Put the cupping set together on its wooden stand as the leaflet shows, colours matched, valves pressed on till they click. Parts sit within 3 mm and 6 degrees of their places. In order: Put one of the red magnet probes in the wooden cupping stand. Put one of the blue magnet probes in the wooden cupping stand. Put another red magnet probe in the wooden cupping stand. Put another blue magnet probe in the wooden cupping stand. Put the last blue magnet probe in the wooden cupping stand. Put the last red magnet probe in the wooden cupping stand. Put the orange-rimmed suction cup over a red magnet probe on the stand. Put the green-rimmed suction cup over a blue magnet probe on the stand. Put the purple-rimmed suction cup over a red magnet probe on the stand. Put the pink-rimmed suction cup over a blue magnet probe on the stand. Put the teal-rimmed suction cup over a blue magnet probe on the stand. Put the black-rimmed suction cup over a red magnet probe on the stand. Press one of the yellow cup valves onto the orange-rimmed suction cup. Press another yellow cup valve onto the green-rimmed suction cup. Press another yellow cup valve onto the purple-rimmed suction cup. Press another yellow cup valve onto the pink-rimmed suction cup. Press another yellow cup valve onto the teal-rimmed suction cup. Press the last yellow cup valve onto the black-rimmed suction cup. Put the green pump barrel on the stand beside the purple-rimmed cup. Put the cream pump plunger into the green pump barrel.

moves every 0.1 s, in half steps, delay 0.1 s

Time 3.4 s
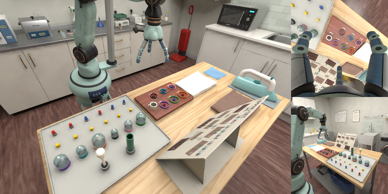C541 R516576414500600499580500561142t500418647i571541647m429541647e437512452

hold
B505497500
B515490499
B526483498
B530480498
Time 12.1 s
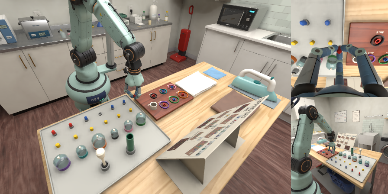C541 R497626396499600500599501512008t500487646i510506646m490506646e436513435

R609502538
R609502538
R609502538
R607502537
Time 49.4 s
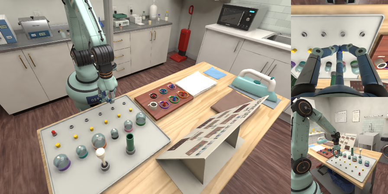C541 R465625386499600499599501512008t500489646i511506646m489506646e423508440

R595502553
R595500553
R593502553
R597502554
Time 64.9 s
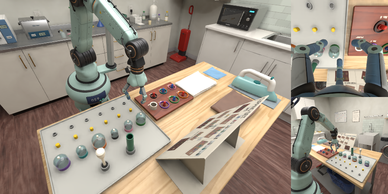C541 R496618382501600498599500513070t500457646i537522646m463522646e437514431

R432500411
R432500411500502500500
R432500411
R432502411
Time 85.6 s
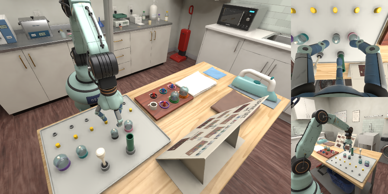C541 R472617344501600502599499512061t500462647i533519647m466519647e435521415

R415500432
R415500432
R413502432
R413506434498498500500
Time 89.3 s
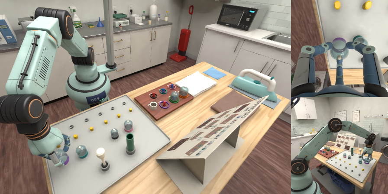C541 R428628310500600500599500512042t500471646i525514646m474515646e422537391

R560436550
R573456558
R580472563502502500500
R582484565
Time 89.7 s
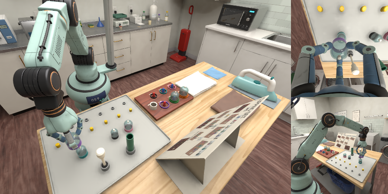C541 R444615323500600500599500512042t500471646i525514645m474515646e428526404

R585492566500502500500
R585498566500502500500
R585498566502502500500
R585498566502502500500
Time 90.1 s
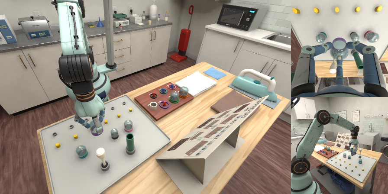C541 R463614338500600500599500510042t500471646i525514645m474515646e433521413

R582500565
R583500567502502500500
R585500566
R585500566500502498500
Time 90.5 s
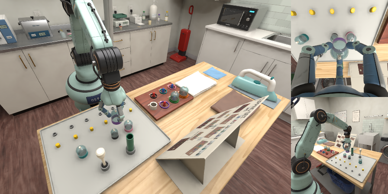C541 R479614350499600500600501509042t500471646i525514645m474515646e436519418

R582500565500502498500
R583500567502502500500
R585500568502502500500
R585500566
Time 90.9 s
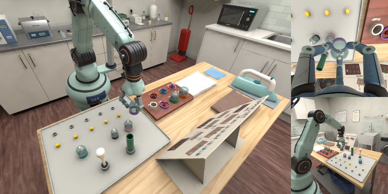C541 R497614364499600500600501508042t500471646i525514645m474515646e441519422

R585500566500502498500
R582502565
R584504564502502500500
R582508565502502500500
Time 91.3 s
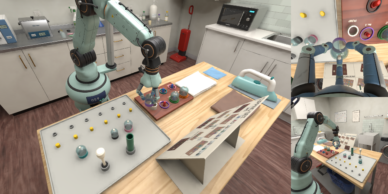C541 R516614379500600500600501506042t500471646i525514645m474515646e448521425

R582516565
R578528561500502498500
R566538553
R546542536
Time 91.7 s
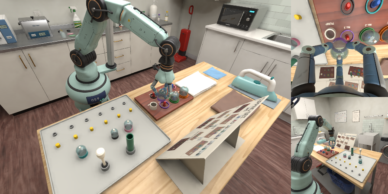C541 R533619392499600500600501505042t500471646i525514645m474515646e459526427

R521538517
R507522505
hold
Rm519487491
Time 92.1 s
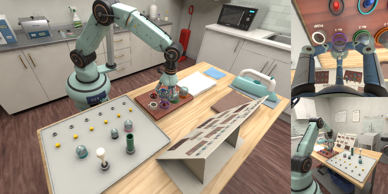C541 R538625396500600500600500505042t500471646i525514645m474515646e464530428

hold
R500504500
R498514500
R498526502
R500532502
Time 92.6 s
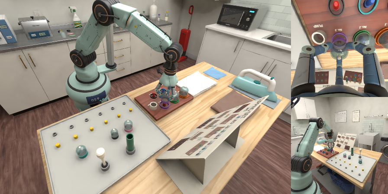C541 R538626396500600500600500505042t500471646i524514645m474514646e464530428

R500530500
R500522498
R500516500
R500512500t500515494i482491492m520489491
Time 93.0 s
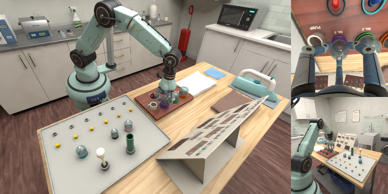C541 R538632396500600500600500505042t500471646i524514645m474514646e466532427

R500512500
R500508500
hold
hold
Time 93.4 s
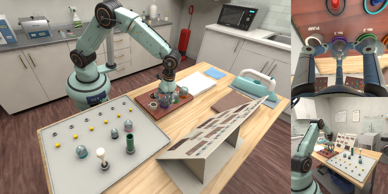C541 R538634396500600500600500505042t500471646i524514645m474515646e466533427

Rt500508498i490495497m511494497
Rt500500501i499500500m501500500
Rt500498500i502501500m498501500
Rt500496500i503502500m497502500
Rt500492499i507504500m494504500
Rt500492500i507504500m493504500
Ri506503500m495503500
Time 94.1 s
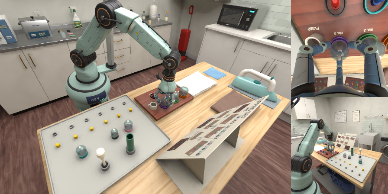C541 R538635396500600500600500505054t500464646i530517646m469518646e467533426

Ri503502501
R500488500
R500468500
R491448495t500501500i498499500m502499500
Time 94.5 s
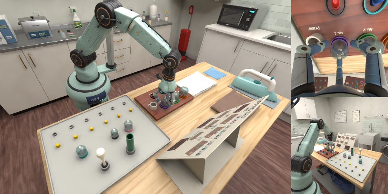C541 R538633396500600500600500505063t500461646i534520647m466520646e466532427

R477434483t500507499i490494498m509495499
R459440466500498500500t500502500i497498499m503498500
R437464445500496502500t500509498i489493497m511494497
R422486435500496502500t500499501i503502501m498501501
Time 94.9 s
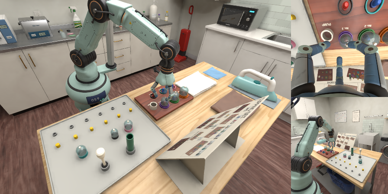C541 R531621391500600500600500506052t500465646i529517646m471517646e460527427

R419496431500496500500
R417498431500496500500
R417498431
R417502431500496502500i501500500
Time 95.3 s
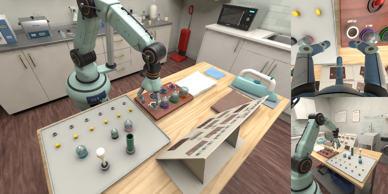C541 R513620376500600500600500509055t500464647i531518646m470518647e450523424

R419504431
R421510433498496500500
R424518436
R438524451498498502500
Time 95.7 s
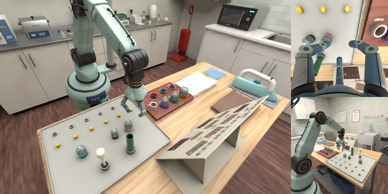C541 R495621361500600500599499512056t500464647i531518646m469518647e444521420

R463530467
R484526484
R493514495500500500500
hold
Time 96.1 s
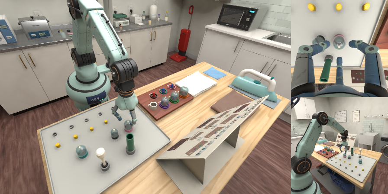C541 R488627355500600500599500512056t500464647i531518646m469518647e442523416

hold
hold
R502516500
R502532498
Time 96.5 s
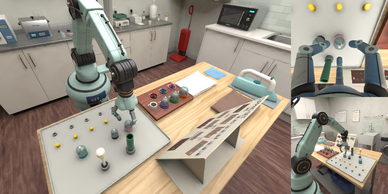C541 R488627355500600500599500512056t500464647i531518646m469518647e442523416

R502542498
R502542500
R500534500
R500524500
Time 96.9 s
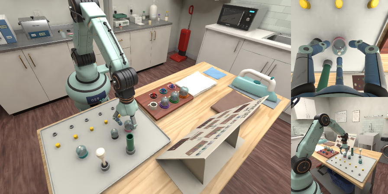C541 R488635355500600500599500512056t500464647i531518646m469518647e444525413

R500514500
R500504500
hold
Rt500506500i495497500m505497500
Rt500502500i498499500m502499500
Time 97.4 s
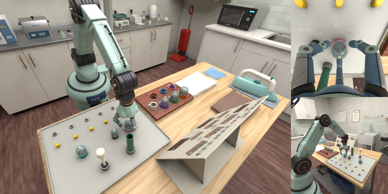C541 R488638355500600500599500512056t500464647i531518646m469518647e445527412

Rt500507498i491495497m510495497
Rt500505500i496498500m504498500
Rm503498500
Rt500498501i502501501m499501501
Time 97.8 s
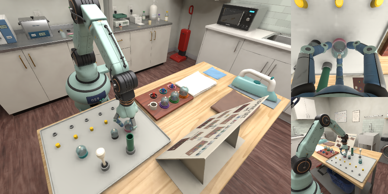C541 R488638355500600500599500512042t500471646i525514645m476514645e445527412

Rt500505498i492496497m508495497
Rt500512495i484491493m516491493
R500498500t500516493i480488490m520488490
R500482502t500515494i481489491
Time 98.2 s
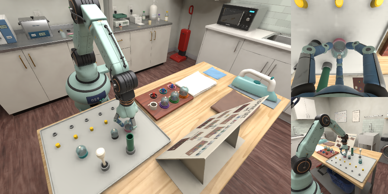C541 R488638355500600500599500512038t500472646i524513645m477513645e445527412

R503464504
R513442516i482490492
R525430535
R542436554
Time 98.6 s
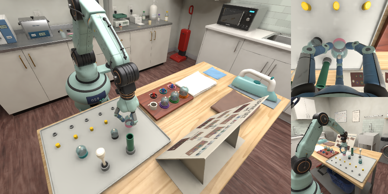C541 R490628357500600500599500512038t500473645i523513645m477513645e443524415

R555454569
R562470578
R565482581
R565490583
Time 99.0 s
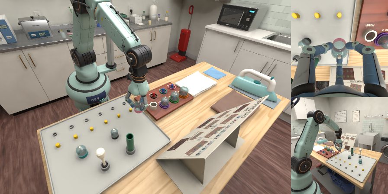C541 R502619372500600500599500512038t500473645i523513645m477513645e443519424

R565496585
R565500583
R565500583
R565500581
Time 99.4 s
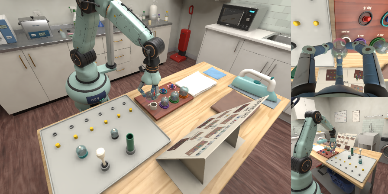C541 R517618391500600500599500512038t500473645i523513645m477513645e448519429

R565500581
R565500583
R567500585500498500500
R565500583
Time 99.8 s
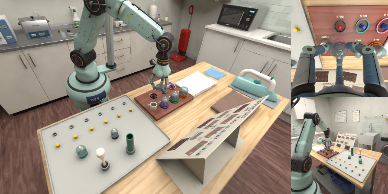C541 R531618409500600500599500512038t500473645i523513645m477513645e454521434

R565500581
R565502583
R565508583
R562514580
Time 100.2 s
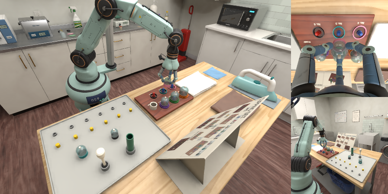C541 R545619427499600499599501513038t500473645i523513645m477513645e464526439

R557522572
R540528549
R520530525
R508520511
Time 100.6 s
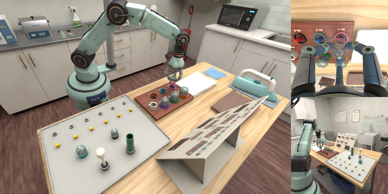C541 R556624440499600499599501513038t500473645i523513645m477513645e474532445

hold
hold
hold
R500520498
R500538498
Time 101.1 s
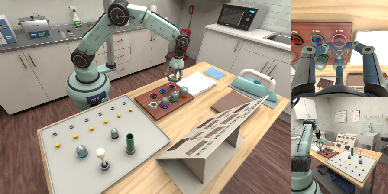C541 R557625441500600500599500513038t500473645i523513645m477513645e475534445

R500538498
R500526500
R500520500
R500516500
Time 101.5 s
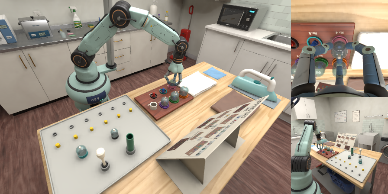C541 R557633440500600500599500513038t500473645i523513645m477513645e477536445

R500510500i481491492
R500504500
hold
hold
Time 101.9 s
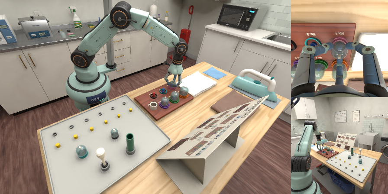C541 R557635440500600500599500513038t500473645i523513645m477513645e477536445

Rt500507498i490495497m510494496
Rt500501500i499500500m501500500
Rt500498500i502501500m498501500
Rt500496500i503502500m497502500
Rt500492500i507504500m493504500
Rt500492501i508504501m492505501
Ri506503501m494503501
Rm497502501
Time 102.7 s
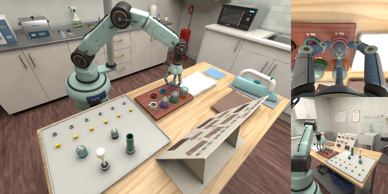C541 R557635440500600500599500513053t500464646i530517646m470517646e477536445

R500488500
R500466500
R493444491t500503499i497499499m503498499
R478430477t500509498i490494497m510494497
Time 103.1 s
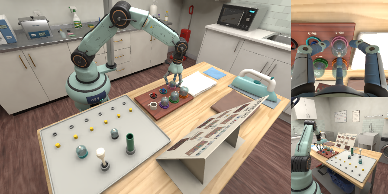C541 R557632440500600500599500513059t500462647i533518646m467519647e477535445

R457438456t500503499i496498499m504498499
R438458434t500509498i489494497m511494497
R428480422t500498501i503502502m497502502
R423492418
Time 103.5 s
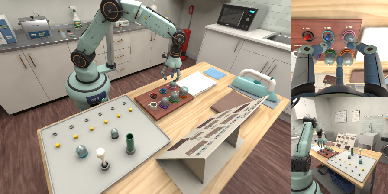C541 R548619432500600500599500513044t500469645i526515645m474515645e467527441

R424498420
R421500419
R423500416
R425500418
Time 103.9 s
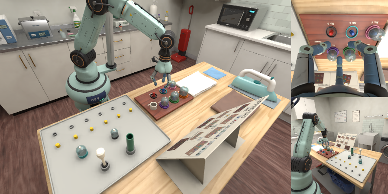C541 R531618414500600500599500513051t500467646i529517647m471517647e454520436

R423500418
R424500420
R425500420
R423500418
